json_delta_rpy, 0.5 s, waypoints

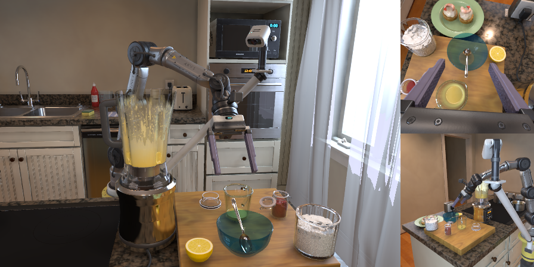R 412 312 203, 67 5 -74, 8 -100 0, 80. Camera 1061 137 464, -96 13 -25, 13 99 1

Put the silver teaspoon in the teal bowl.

{"done": true}
